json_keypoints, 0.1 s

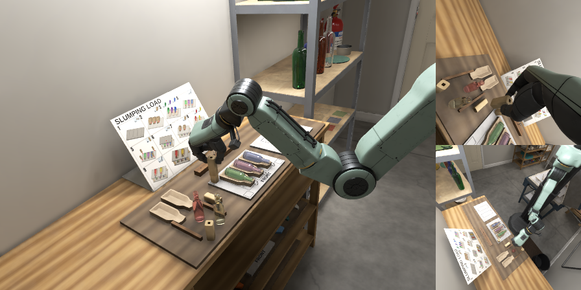R 658 152 205, 8 -33 -94, 97 23 1, 7, tips 20 38 149, 21 75 150, 8 53 76, -14 51 68. Base. Camera 219 786 697, 47 -73 -50, -86 -49 -10
{"arm": {"points": [648.4, 191.8, 317.4, 645.2, 149.0, 204.5, 671.6, 155.2, 204.7], "thumb": [19.5, 38.1, 148.6], "index": [21.0, 75.3, 150.2], "middle": [8.4, 53.4, 75.8], "ring": [-13.5, 50.8, 67.6]}, "base": [0.0, 0.0, 0.000]}

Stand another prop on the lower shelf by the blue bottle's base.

{"arm": {"points": [661.9, 129.8, 312.8, 658.8, 87.6, 200.1, 678.5, 90.8, 200.2], "thumb": [20.5, 49.9, 144.8], "index": [22.7, 62.7, 146.1], "middle": [8.4, 53.5, 75.7], "ring": [-13.5, 50.4, 68.2]}, "base": [0.1, 0.0, 0.000]}
